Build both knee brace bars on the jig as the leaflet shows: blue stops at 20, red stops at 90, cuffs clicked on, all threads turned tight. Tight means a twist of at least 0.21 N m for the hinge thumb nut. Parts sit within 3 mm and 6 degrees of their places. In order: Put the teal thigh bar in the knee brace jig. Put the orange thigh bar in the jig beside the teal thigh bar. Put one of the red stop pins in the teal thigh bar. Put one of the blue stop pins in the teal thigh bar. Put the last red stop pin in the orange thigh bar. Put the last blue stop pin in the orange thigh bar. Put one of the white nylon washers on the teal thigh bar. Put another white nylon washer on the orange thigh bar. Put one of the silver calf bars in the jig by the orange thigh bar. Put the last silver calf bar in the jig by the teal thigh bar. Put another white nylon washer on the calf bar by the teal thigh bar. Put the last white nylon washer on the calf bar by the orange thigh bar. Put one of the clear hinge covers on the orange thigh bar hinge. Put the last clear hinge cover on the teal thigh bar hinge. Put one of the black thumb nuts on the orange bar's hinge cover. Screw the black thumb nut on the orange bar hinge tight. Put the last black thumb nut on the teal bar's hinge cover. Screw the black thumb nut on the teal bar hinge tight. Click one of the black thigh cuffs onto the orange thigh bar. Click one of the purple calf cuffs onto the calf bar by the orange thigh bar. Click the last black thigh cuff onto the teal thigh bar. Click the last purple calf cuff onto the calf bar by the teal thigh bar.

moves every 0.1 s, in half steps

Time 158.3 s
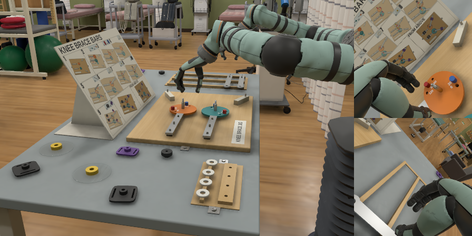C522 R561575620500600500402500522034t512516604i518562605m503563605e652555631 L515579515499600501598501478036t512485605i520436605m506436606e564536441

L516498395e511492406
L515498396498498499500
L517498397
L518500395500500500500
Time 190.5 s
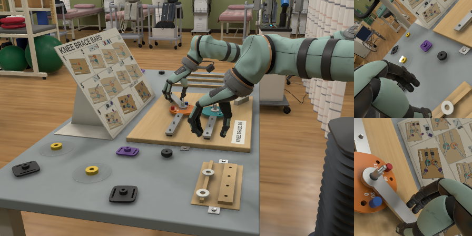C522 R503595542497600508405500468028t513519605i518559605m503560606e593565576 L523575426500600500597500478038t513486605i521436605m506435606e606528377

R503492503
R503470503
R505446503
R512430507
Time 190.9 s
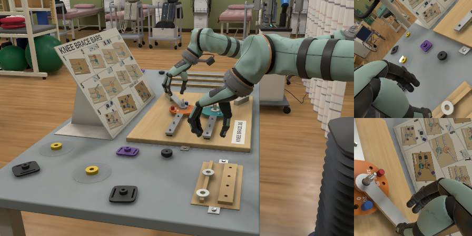C522 R503587543497600508405500468029t513519605i518560605m503560606e592562576 L523575426500600500597500478038t513486605i521436605m506435606e606528377

R522430518500504500500t500498500i500502500m501502500
R541452540498508499500t500497500i500503500
R559476559496512499500
R569490574496514499500i500501500
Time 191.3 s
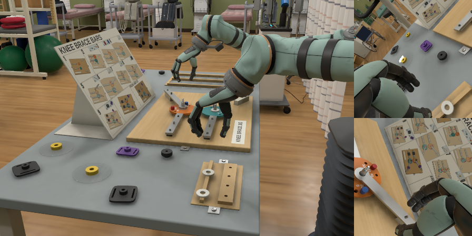C522 R511579551497600507404499473033t513517605i518562605m504562606e596562586 L523575426500600500597500478038t513486605i521436605m506435606e606528377

R574498578496516499500
R578498579496518499500
R578498581499516498500
R578498581499516498500
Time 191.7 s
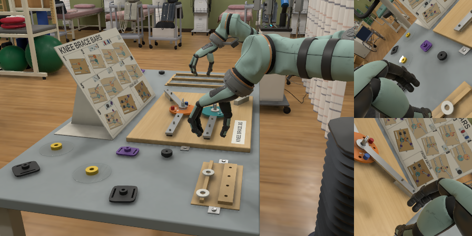C522 R529579570497600506401498487034t513516605i518562605m504562606e609566605 L523575426500600500597500478038t513486605i521436605m506435606e606528377

R578500581497518497500
R578500581497516497500
R577498583497516497500
R577498583497518497500
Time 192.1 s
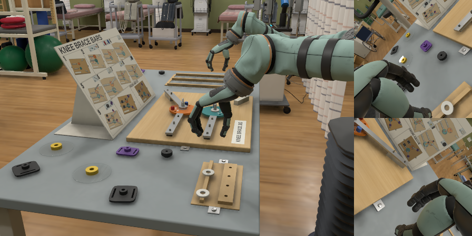C522 R546579588498600504400498500034t513516605i518562605m504562606e627565620 L523575426500600500597500478038t513486605i521436605m506435606e606528377

R578498581497518497500
R578500581497516497500
R578500581497516497500
R576502578497516497500e597470524
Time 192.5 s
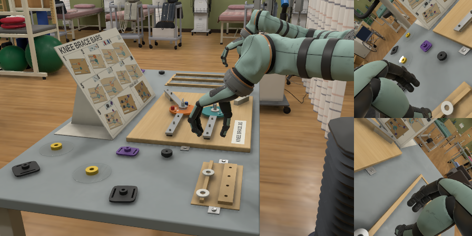C522 R563579606499600501401499513034t513516605i518562605m504562606e649558630 L523575426500600500597500478038t513486605i521436605m506435606e606528377

R572508573497516497500e591474514
R557530557499512498500
R539552539501508498500
R519558522501506498500
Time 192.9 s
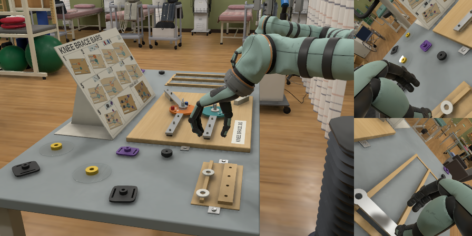C522 R573588616500600500402500521034t513516605i518562605m504562606e666556632 L523575426500600500597500478038t513486605i521436605m506435606e606528377

R507548506
R504526501
hold
hold
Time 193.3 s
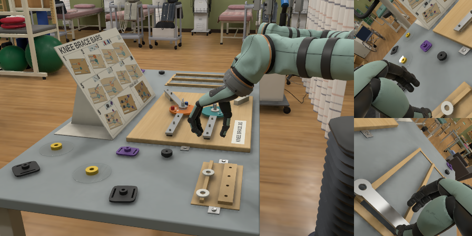C522 R574593617500600500402500521034t513516605i518562605m504562606e668560632 L523575426500600500597500478038t513486605i521436605m506435606e606528377

hold
hold
hold
R501498498
hold
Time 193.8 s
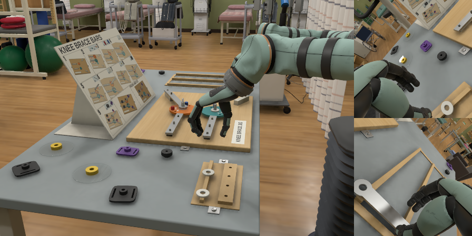C522 R573593617500600500402500521034t513516605i518562605m504562606e667560632 L523575426500600500597500478038t513486605i521436605m506435606e606528377

hold
hold
R502512499
R502528499499500502500
R502530499
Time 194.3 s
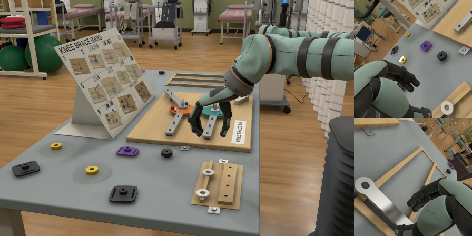C522 R573596616500600500402500521034t513516605i518562605m504562606e668562631 L523575426500600500597500478038t513486605i521436605m506435606e606528377

R502524499e497528497
R502514499
hold
hold
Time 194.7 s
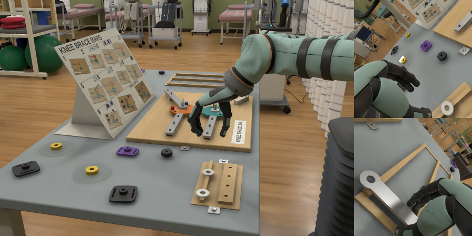C522 R573600616500600500402500521034t513516605i518562605m504562606e668566631 L523575426500600500597500478038t513486605i521436605m506435606e606529377

Rt500504500i500498500m500496500
Rt500506500i500495500m500494500
hold
Rt500505500i500495500m500494499
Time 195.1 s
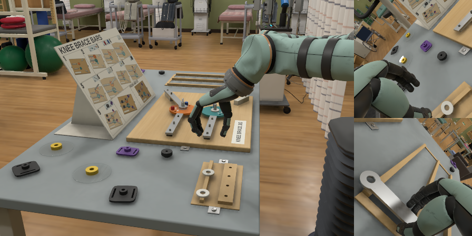C522 R574600616500600500402500521027t513520605i518560605m504558606e668566631 L523575426500600500597500478038t513486605i521436605m506435606e606529377

Rt500505500i500495500m500494500
Ri500495500m500494500
Rt500499500i500495500m499500500
Rt500502499i500499500m500498499
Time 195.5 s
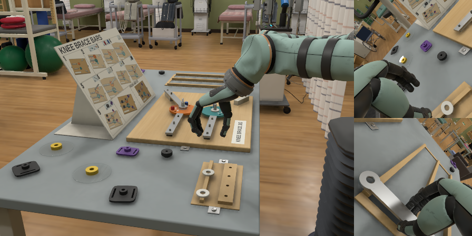C522 R573600616500600500402500521020t513521605i518554606m503554606e668566631 L523575426500600500597500478038t513486605i521436605m506435606e606529377

Rt500507498i500498499m500497498
Rt501512497i500496498m500496498
R502492501t501514497i500494498m500495498
R502472501t501512497
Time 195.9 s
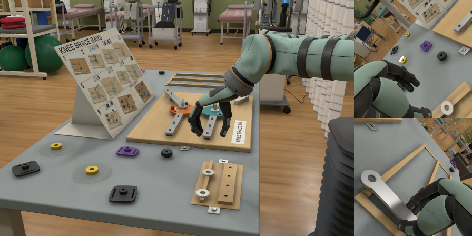C522 R573600616500600500402500521018t513524604i518554605m503554605e668566631 L523575426500600500597500478038t513486605i521436605m506435606e606529377

R502450499
R501428490500502500500
R496416476500504500500
R489426456501508498500e458460501
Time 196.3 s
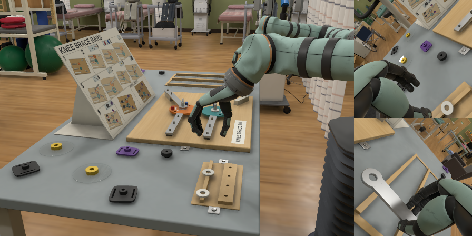C522 R572584613500600500403500524018t513524604i518554605m503554605e665555632 L523575426500600500597500478038t513486605i521436605m506435606e606528377

R482446435501512498500e440480499
R476470419500514500500e422498491
R473488408502516501500e409514486
R472492403502516501500e399516477
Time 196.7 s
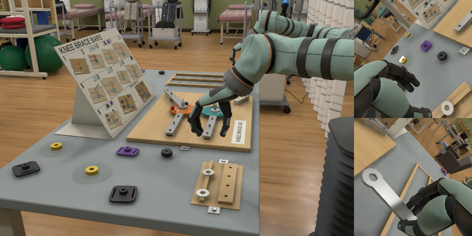C522 R567579594501600501406500535018t513524604i518554605m503554605e649553630 L523575426500600500597500478038t513486605i521436605m506435606e606528377

R472494403500516500500e395512468
R472494403500516500500
R473494402500516500500
R474494402499516502500
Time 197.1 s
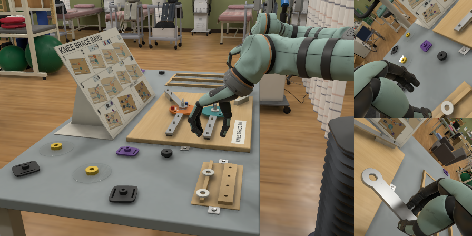C522 R560579572501600502412500547018t513524604i518554605m503554605e626553621 L523575426500600500598500478038t513486605i521436605m506435606e606528377

R474496404499516502500
R474496404500518500500
R472494403500518500500
R474494404500516500500
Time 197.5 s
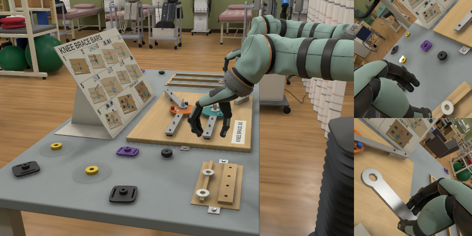C522 R553579551502600503419500558018t513524604i518554605m503554605e607544605 L523575426500600500598500478038t513486605i521436605m506435606e606528377

R475496406500516500500e439448409
R478498420500514500500e454450415
R482500435498512501500
R491510458498508501500
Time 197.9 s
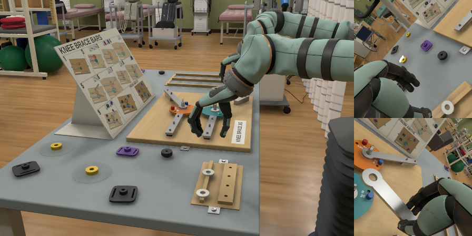C522 R548579534503600503425500566018t513524604i518554605m503554605e596534587 L523575426500600500598500478038t513486605i521436605m506435606e606528377

R497522481
R500516494
hold
hold
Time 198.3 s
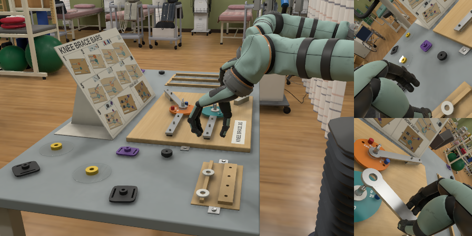C522 R548583532503600503426500567018t513524604i518554605m503554605e594536584 L523575426500600500597500478038t513486605i521436605m506435606e606528377

hold
hold
R503496503
hold
R503496503
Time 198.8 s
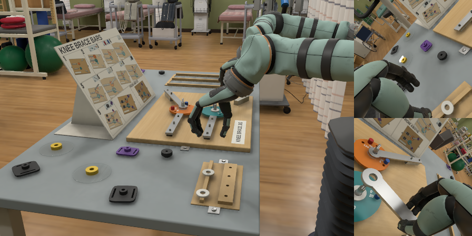C522 R548583532503600503426500567018t513524604i518554605m503554605e595536584 L523575426500600500597500478038t513486605i521436605m506435606e606528377

hold
hold
R504510501502498499500
R502522499502496499500
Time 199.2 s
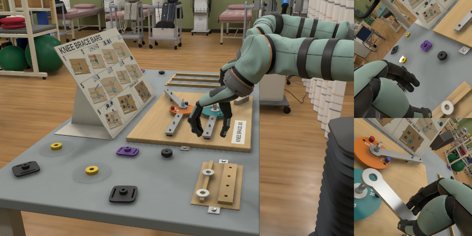C522 R548585532503600504425500566018t513524604i518554605m503554605e594537584 L523575426500600500597500478038t513486605i521436605m506435606e606528377

R502522499
R504520501
R503520503
R501522502
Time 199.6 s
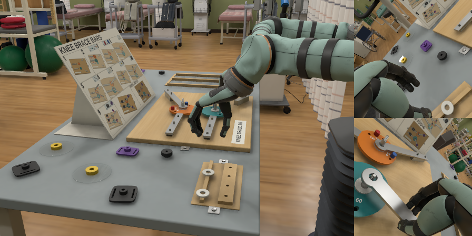C522 R548590532503600504424500566018t513524604i518554605m503554605e594540584 L523575426500600500597500478038t513486605i521436605m506435606e606528377

R502522501e497530497
R504516501
R504506501
R502498501500500500500t499511497i499493498
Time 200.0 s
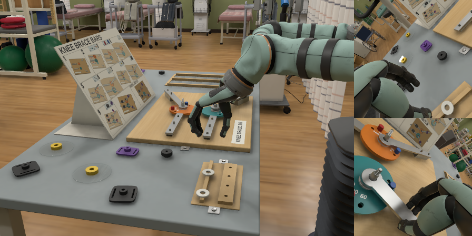C522 R548594532503600504424500565018t513524604i518554605m503554606e594544584 L523575426500600500597500478038t513486605i521436605m506435606e606528377

hold
R504496501
hold
R502500501
R502502501
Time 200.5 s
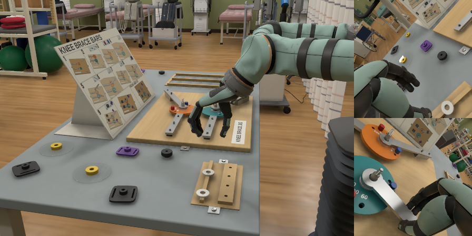C522 R548594532503600504424500565018t512524604i517554605m503554606e594544584 L523575426500600500597500478038t513486605i521436605m506435606e606528377

R503502503
R503502503t500508498i500495499m500496499
Rt500503500i500498500m500499500
Rt500499500i500501500m500501500
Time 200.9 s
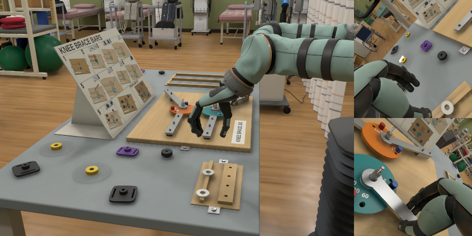C522 R548595532503600504424500565018t512523605i517554605m503554606e594545584 L523575426500600500597500478038t513486605i521436605m506435606e606528377

Rt500499500i500501500m500501500
Rt500498500i500502500m500502500
Rt500498500i500503500m500503500
Rt500496500i500504500m500504500
Ri500503500m500504500
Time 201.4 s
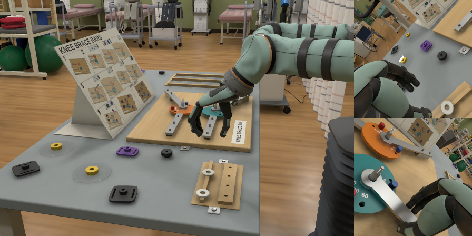C522 R548595532503600504424500565026t512520605i517558605m503558606e594545584 L523575426500600500597500478038t513486605i521436605m506435606e606528377

Rt500498500
Rm500501499
R502494501t501500500 L501498502
R502472501i500501500 L501516502
R503448503 L501538502499500502500
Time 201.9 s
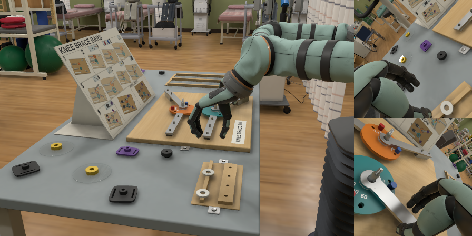C522 R548593532504600504424500566029t512518605i517559605m503560605e594543584 L523577426500600500597500478038t513486605i521436605m506435606e606529377

R508432510500498500500 L501554502501500504500
R511430522500496500500t500498500i501502500m500502500e513466520 L501562502
R521448547498494499500t500494500i501506500m500507500e525486546 L499552502501498502500
R528472572498492499500e539504572 L499536504
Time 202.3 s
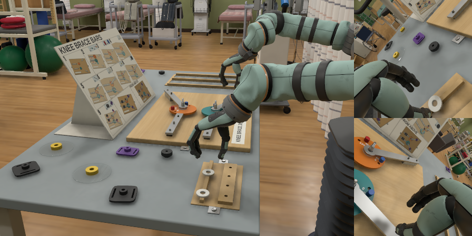C522 R550580538503600504423500563033t513517605i518562605m503562605e598535590 L522590426498600501598502478038t513486605i521436605m506435606e604531377

R534488588500488500500t500495500i500505500e550518584 L503518505499500502500
R538494597500486500500e563526589
R542494600500488500500e574528588
R542494600500488500500
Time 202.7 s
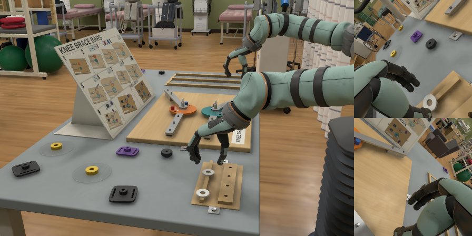C522 R557578556502600503417500556042t513512605i518567605m503567605e612539610 L522593427497600501598503478038t513486605i521436605m506435606e604532377

R540494600498486499500
R540494600498486499500
R540496600500488500500
R540494600500488500500 L502496501
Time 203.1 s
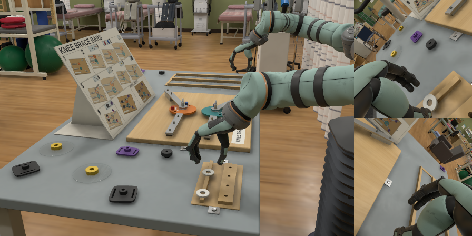C522 R566577580501600502411500546042t513512605i518567605m503567605e635542626 L522593427497600501598503478038t513486605i521436605m506435606e604532377

R540494600500488500500
R540494600500488500500
R540494600498486499500
R540494598498486499500
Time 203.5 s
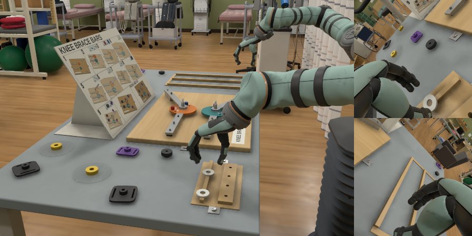C522 R575577603501600501407501537042t513512605i518567605m503567605e662533630 L522593427497600501598503478038t513486605i521436605m506435606e604532377

R541494596500486500500
R538492597499486502500
R537492595498488501500
R536492590499488502500
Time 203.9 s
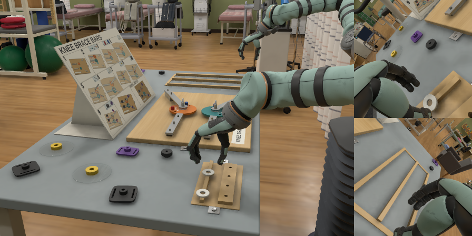C522 R583576624501600500404501527042t513512605i518567605m503567605e678518623 L522593427497600501598503478038t513486605i521436605m506435606e604532377

R528494572499490502500
R522496549500494500500
R512496524
R505496505
